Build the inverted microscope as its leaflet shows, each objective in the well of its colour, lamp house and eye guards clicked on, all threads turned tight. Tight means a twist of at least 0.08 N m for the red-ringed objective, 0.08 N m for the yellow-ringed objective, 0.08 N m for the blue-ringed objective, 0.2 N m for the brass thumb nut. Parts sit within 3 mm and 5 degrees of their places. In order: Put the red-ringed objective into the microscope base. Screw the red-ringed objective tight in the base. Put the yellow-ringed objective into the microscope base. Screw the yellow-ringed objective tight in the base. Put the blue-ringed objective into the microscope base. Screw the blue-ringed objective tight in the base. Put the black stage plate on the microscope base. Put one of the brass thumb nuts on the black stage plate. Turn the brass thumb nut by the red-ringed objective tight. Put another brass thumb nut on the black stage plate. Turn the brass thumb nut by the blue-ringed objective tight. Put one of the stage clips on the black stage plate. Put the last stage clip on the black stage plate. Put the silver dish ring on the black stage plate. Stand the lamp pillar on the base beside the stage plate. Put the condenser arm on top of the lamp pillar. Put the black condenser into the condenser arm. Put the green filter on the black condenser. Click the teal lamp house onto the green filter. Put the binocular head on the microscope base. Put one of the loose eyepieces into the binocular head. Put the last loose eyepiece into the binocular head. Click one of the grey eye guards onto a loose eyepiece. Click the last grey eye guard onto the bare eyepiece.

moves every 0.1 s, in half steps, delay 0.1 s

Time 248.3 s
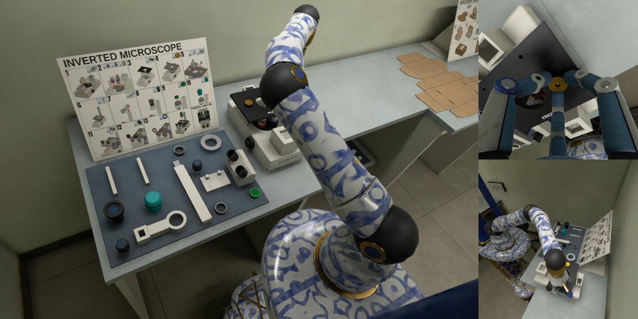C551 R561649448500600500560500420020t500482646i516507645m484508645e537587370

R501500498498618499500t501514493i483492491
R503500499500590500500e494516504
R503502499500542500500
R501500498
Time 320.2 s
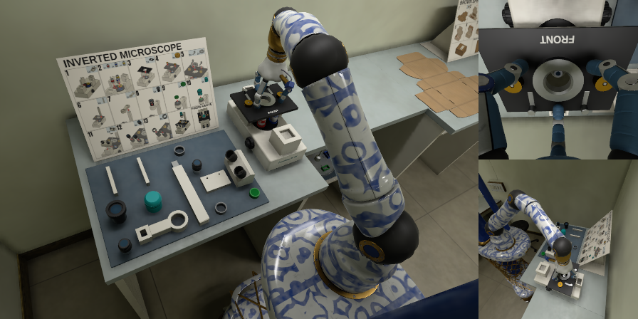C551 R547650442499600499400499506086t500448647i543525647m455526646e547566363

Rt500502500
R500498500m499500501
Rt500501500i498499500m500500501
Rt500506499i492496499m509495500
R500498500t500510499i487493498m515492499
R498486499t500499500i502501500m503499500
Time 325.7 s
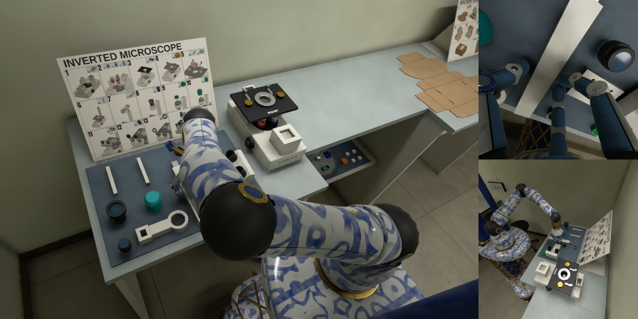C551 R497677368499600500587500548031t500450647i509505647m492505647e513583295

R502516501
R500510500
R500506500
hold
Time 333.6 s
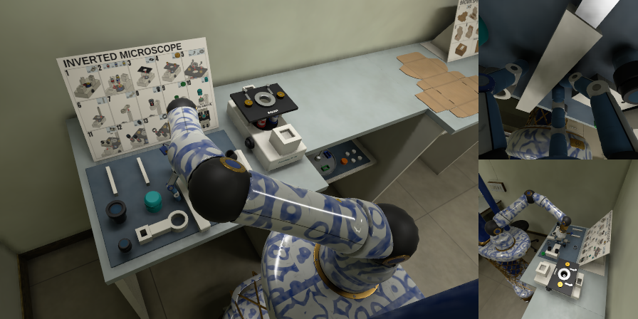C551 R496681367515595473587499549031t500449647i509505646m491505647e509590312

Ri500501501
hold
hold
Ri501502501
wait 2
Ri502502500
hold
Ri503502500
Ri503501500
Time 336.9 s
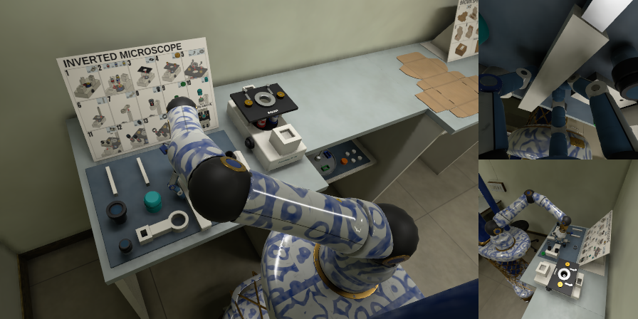C551 R496679367516595474587499549016t500463645i505503644m496503644e509589312

R485396522498496523500i463479459e529436509
R477384533498494537500e538426518
R473382542501492545500e545422526
R473386551503492548500e550428531
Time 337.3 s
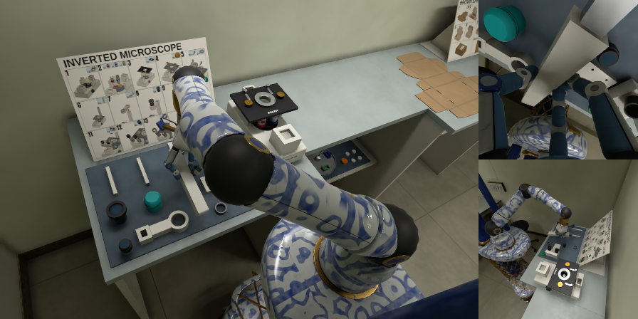C551 R491655373497596474584517552016t500463645i505503644m496503644e518571315

R473390560510494549500e549438532
R473396569514496549500e547446532
R480402579521498548500e545454531
R489410588526500548500e542462527
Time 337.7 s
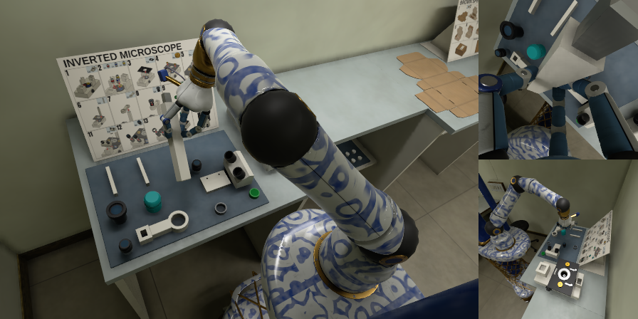C551 R485634385467592480572539558016t500463645i505503644m496503644e526562320

R499420595531504546500
R510430603537508542500
R523442609543512536500
R538458609543516530500e520488518
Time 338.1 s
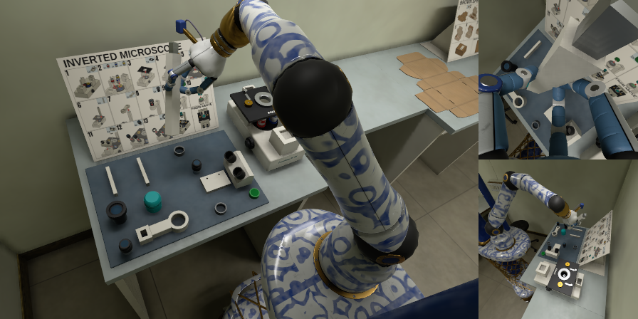C551 R484614410435576505558545568016t500463645i505503644m496503644e537553327

R554474608543520525500e511494519
R567486605544524519500e508498520
R578498600543526512500e504502520
R587510591539528506500e499510521
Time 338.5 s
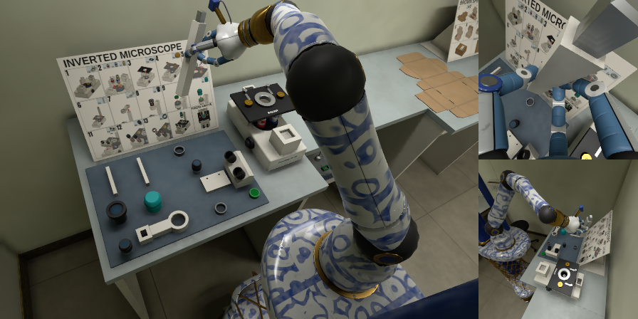C551 R496608434427557538562531572016t500463645i505503644m496503644e539553332

R594520581537530502500e491516524
R601528571534530499500e482524527
R607536563529532494500e477532529
R605542553524532492500e473540529
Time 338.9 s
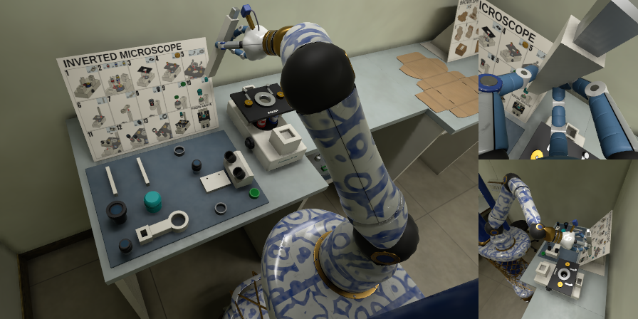C551 R518612452438542566576513563016t500463645i505503644m496503644e536557338

R598546541520532490500e467546526
R582548528516526490500
R552548516507514495500
R528540507503506499500
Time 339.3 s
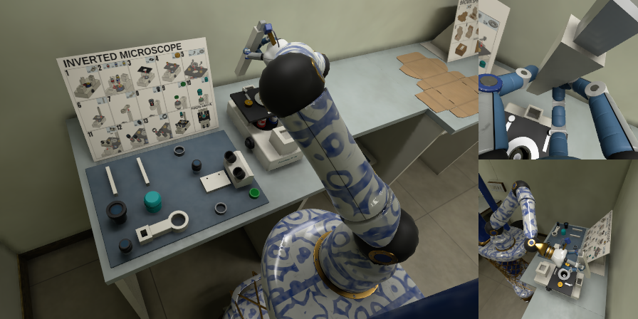C551 R537620461454535582587501549015t500463645i505503644m496503644e531565343

R511520501
R503504499
hold
hold
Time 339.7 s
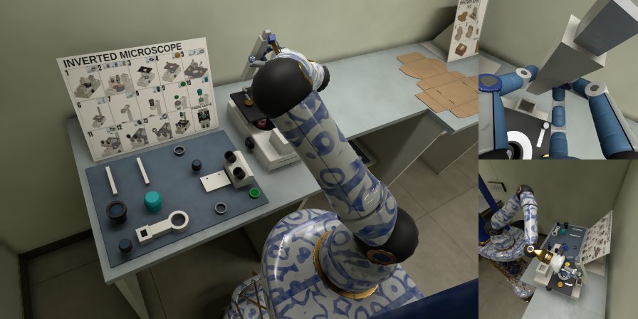C551 R540626462457534583589500546015t500463645i505503644m496503644e530568347

R500496500484502492500
R500492500468502484500
R503488499464502483500e529462490
R504488502466504483500e521478497
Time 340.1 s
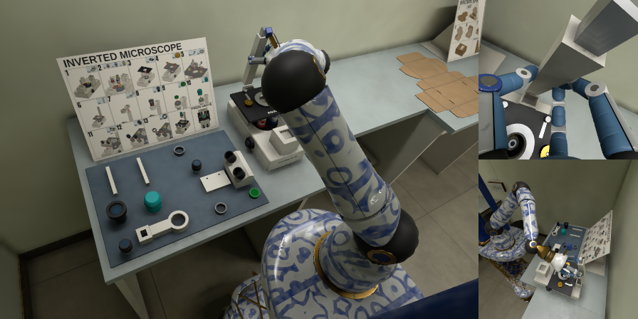C551 R540625462462553575589500545015t500463645i505503644m496503644e534562345

R502492501478504490500e511490501
Re504496500
R501498498
hold
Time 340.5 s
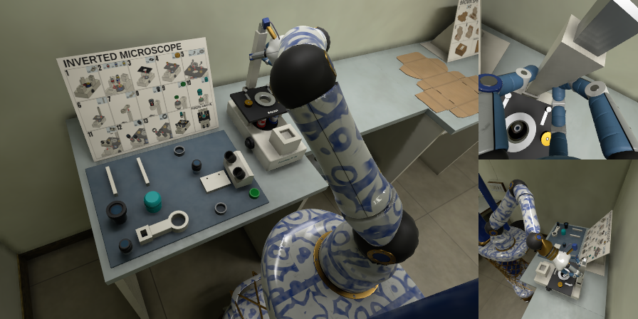C551 R541625462466562570590500544015t500463645i505503644m496503644e536561345

hold
R501502498
R501508498
R501512498
R501514498
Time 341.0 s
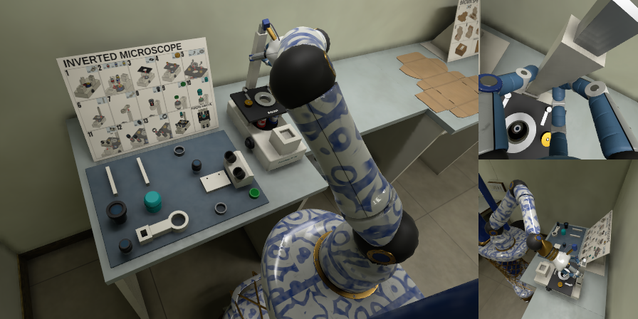C551 R541627462466562571590500544015t500463645i505503644m496503644e535562345

R501522498
R503528499
R502532501
R500532500
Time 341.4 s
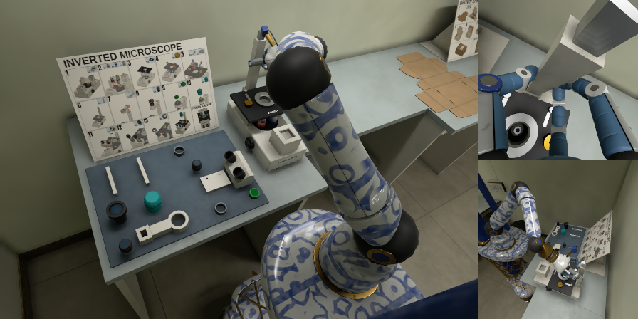C551 R541632462466562571590500544015t500463645i505503644m496503644e534564347

R501530498
R501530498
R501520498
R501508498
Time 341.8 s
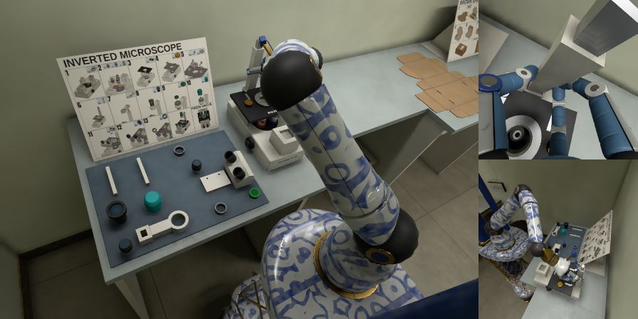C551 R541640462466562570590500544015t500463645i505503644m496503644e533567349

hold
hold
hold
R500502500t500493500i491495492m509494492
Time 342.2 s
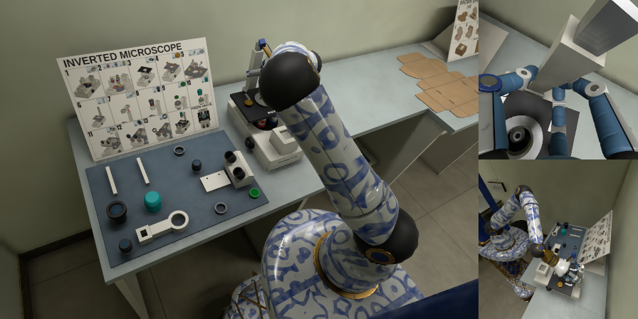C551 R541640462466562571590500544015t500463645i505503644m496503644e533567349

Rt500486499i511507502m487507502
Rt500482499
hold
Rt500501501m493504502
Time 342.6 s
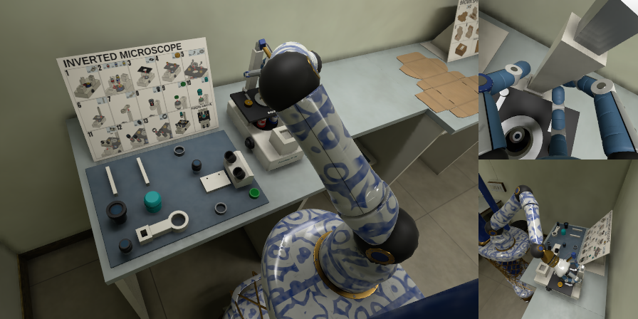C551 R541640462466562571590500544041t500447644i514508646m486508646e533567350

Rt500508502
Rm499500501
hold
hold
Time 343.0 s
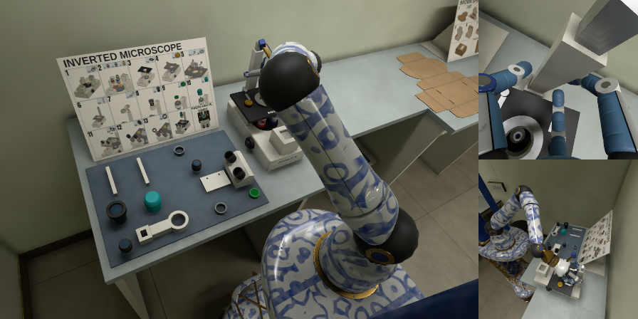C551 R541640462466562570590500544040t500454646i516510646m483510647e533567350

hold
hold
R504486491t500510500i514508500m487508499
R510470480t500505500i519511500m482511499e503480479
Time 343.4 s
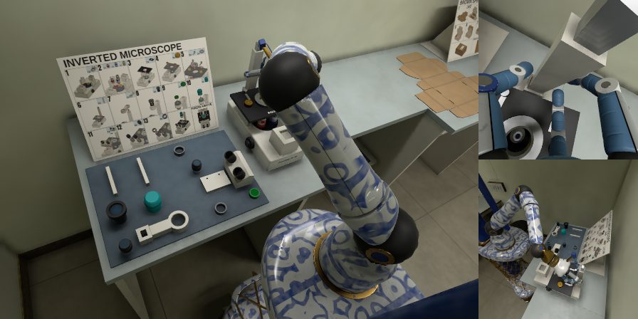C551 R541640462466562570590500544040t500455646i516510646m483510647e533567350

R514454471t500503500
R514448462501498498500
R505456444503490490500m495503500
R489474426502482477500e500468427
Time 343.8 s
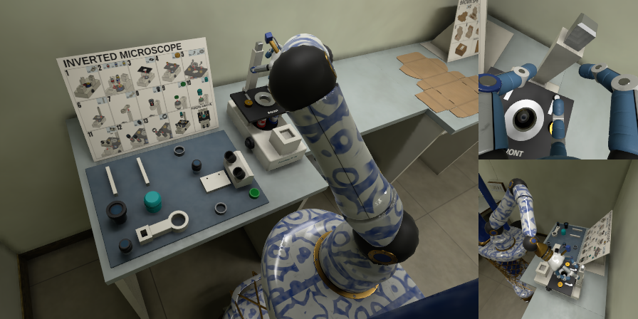C551 R544629452465562570588497547064t500460646i535520646m466520646e536558339

R467502411503470461500e482486418
R454524407506456450500e472500415
R452532410507450444500
R454532416505446444500
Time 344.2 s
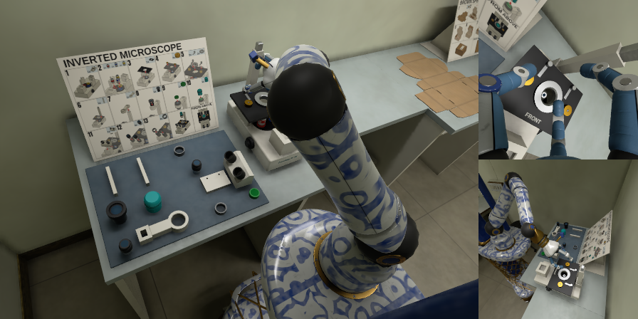C551 R535632432469571563565467569066t500459646i535520646m464521646e531557321

R456530421504444446500
R458530426505444449500
R460530427502442450500e481520442
R461526430501440452500e485520448
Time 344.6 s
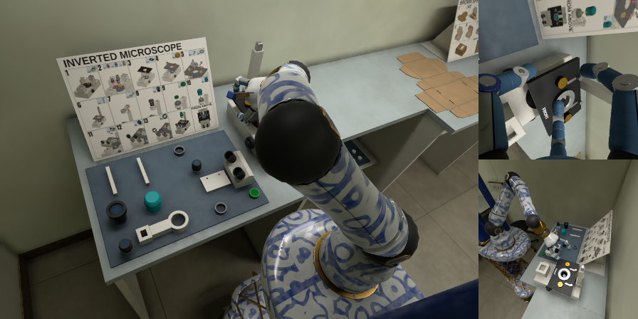C551 R526639415474581553513448585066t500459646i535520646m464521646e527560307

R461526433499438455500e491514454
R465526434498438457500e498512459
R465524434497436461500e500508462
R463524433496436462500
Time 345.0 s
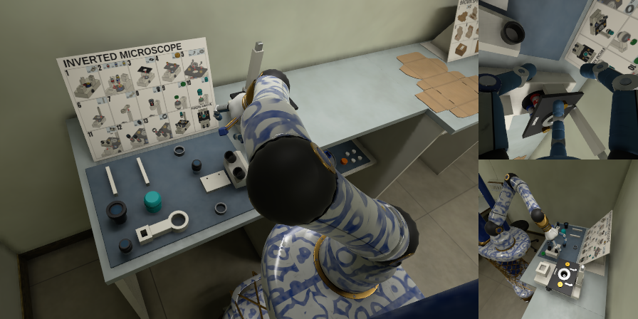C551 R519645401479588543462452579066t500459646i535520646m464521646e526562299

R462526435497434465500
R462526435496432467500
R465524434493432468500e505502476
R463524433492432470500e503504479
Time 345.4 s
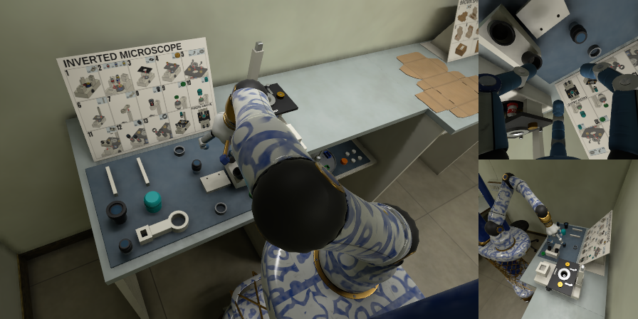C551 R509651385486594530414473543066t500459646i535520646m464521646e527563290

R462528431491432473500e507500486
R461526430491430478500e508496488
R460526427490430480500e507496490
R457528424487428481500e503498493
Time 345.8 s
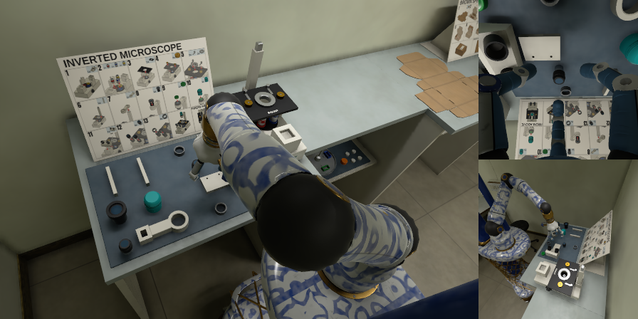C551 R502656371491598519400491499066t500459646i535520646m464521646e529563287

R455532418486428482500
R454534416487430485500
R456536417486438489500
R461538428486448491500e491512496
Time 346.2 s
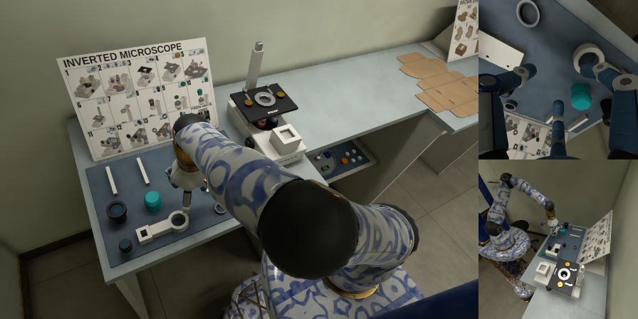C551 R492664352498600506415501447066t500459646i535520646m464521646e529563286

R473538454491466496500e487518496
R487534476496484500500e487516500
R497522492
hold
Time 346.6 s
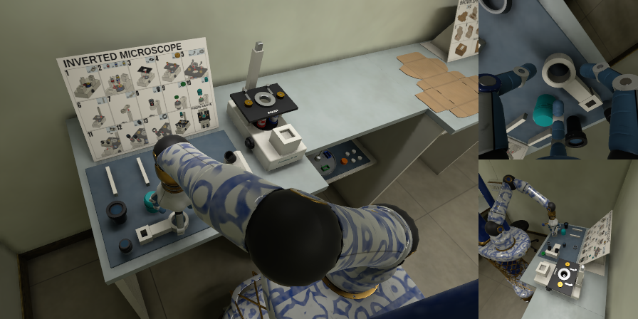C551 R487672342500600500429500430066t500459646i535520646m464521646e526567285

hold
hold
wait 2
R499498502
hold
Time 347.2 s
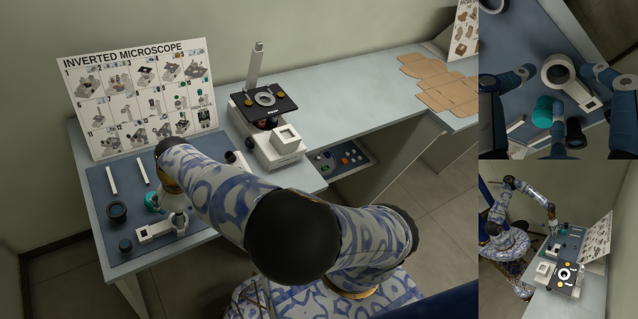C551 R487672343500600500429500430066t500459646i535520646m464521646e526567285

hold
hold
R500506500
R503512499
R503514499
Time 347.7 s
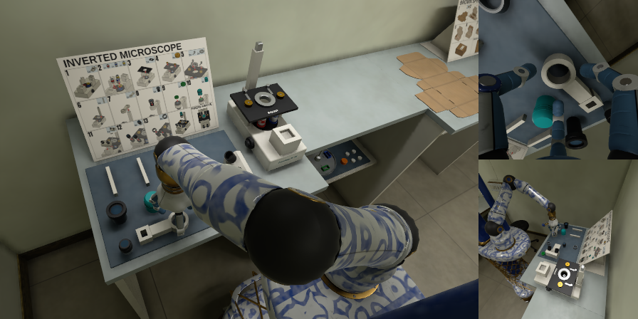C551 R487673343500600500429500430066t500459646i535520646m464521646e526567285

R501514498
R500516500
R500516500
R500514500
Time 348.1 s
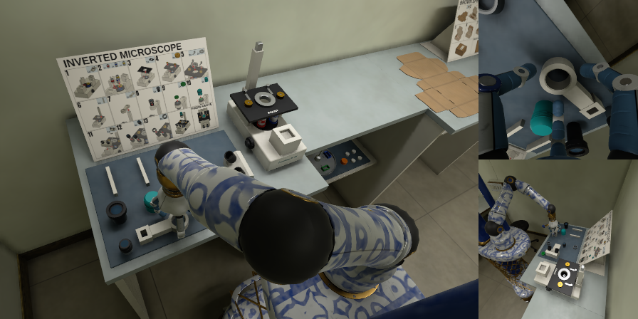C551 R487677343500600500429500430066t500459646i535520646m464521646e524569286

R500512500
R500510500
R500506500
hold
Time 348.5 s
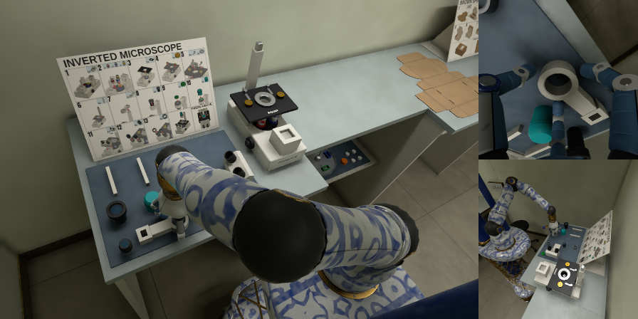C551 R487679343500600500429500430066t500459646i535520646m464521646e523570286

hold
R500500500t500502500i498499500m502499500
Rt500508500i493496500m507496500
Rt500512500i490494500m510494500
Rt500507500i494496500m507496500
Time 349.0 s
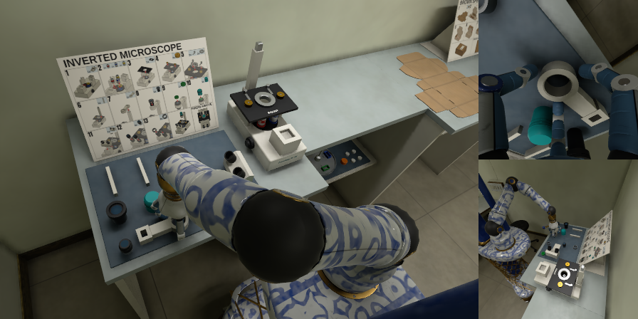C551 R487680342500600500429500430054t500466646i530518646m469518646e523570286

Rt500505498i493496498m507496498
Rt500511496i485491494m514491494
Rt500519492i476486488m524486488
Rt500520492i475485487m525486488
Ri476486488
hold
Rm523486489
R500494500
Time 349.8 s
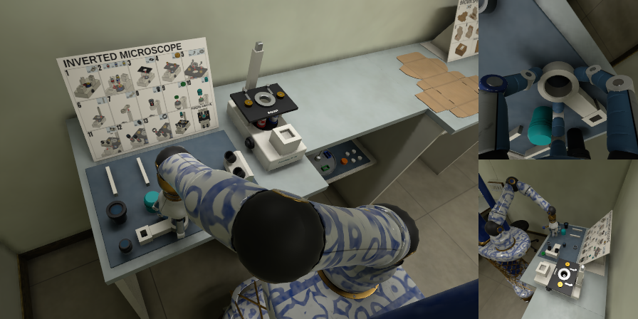C551 R487680342500600500429500430046t500469645i527516646m473516645e523570286

R500486500
R502464501e512488493
R502438501500504500500e523476489
R504406502500516500500e535464488
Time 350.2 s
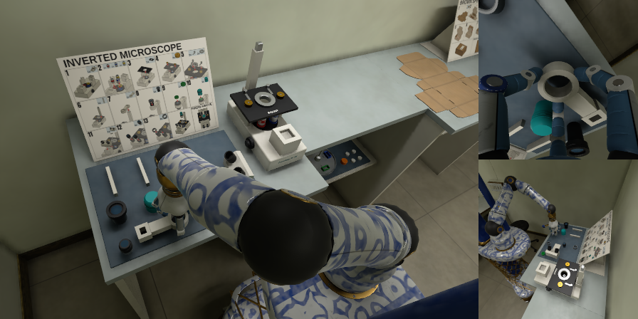C551 R487672343500600501428500431046t500469645i527516646m473516645e526567285

R509382509500528500500e543458490
R527382526498536499500e542456500
R547392545498542499500e537460511
R566412565500546500500e529466518
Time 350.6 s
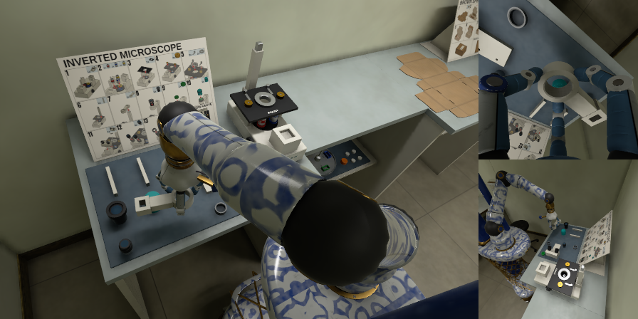C551 R493647348500600500412500452046t500469645i527516646m473516645e536557284

R579430576500548500500e521474526
R585440581499548497500e511480532
R586444584499550497500e502486537
R582444588500554500500e494490546
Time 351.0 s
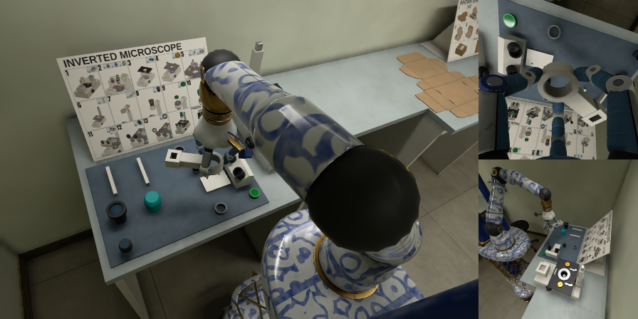C551 R511633365500600500401500487046t500469645i527516646m473515645e539552291

R574444596500554500500e486496556
R561446603501552498500
R550446608501552498500
R541448613501550498500
